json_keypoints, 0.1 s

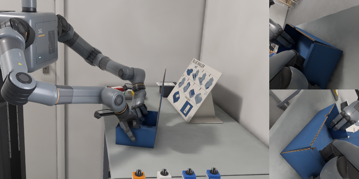R 559 -124 37, 45 -11 -89, 4 99 -11, 4, tips 16 36 122, 24 57 123, 6 57 122, -14 43 54. L 564 119 36, 45 5 -89, 14 98 13, 3, tips 17 -38 123, 25 -60 123, 6 -57 123, -14 -43 56. Base. Camera 758 -1373 600, -16 95 -27, 98 18 5
{"right": {"points": [505.5, -110.7, 143.6, 558.5, -136.0, 38.3, 559.4, -111.8, 35.7], "thumb": [15.6, 35.8, 121.6], "index": [24.4, 56.6, 122.6], "middle": [5.6, 56.9, 121.9], "ring": [-13.6, 42.6, 53.9]}, "left": {"points": [509.4, 112.5, 143.1, 565.5, 130.3, 37.9, 562.2, 107.2, 34.9], "thumb": [16.6, -38.5, 122.8], "index": [24.7, -60.1, 123.3], "middle": [5.6, -56.7, 122.5], "ring": [-13.6, -43.0, 56.3]}, "base": [0.0, 0.0, 0.000]}

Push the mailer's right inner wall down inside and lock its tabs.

{"right": {"points": [507.9, -114.9, 122.3, 558.2, -139.0, 15.6, 559.0, -119.1, 13.4], "thumb": [17.7, 42.3, 120.0], "index": [24.4, 55.8, 122.6], "middle": [5.6, 56.9, 122.4], "ring": [-13.4, 42.8, 56.8]}, "left": {"points": [513.4, 115.8, 141.2, 568.6, 132.0, 35.5, 565.7, 112.3, 32.9], "thumb": [18.5, -67.9, 108.0], "index": [23.7, -41.0, 114.7], "middle": [5.6, -48.1, 118.2], "ring": [-13.5, -42.4, 56.4]}}
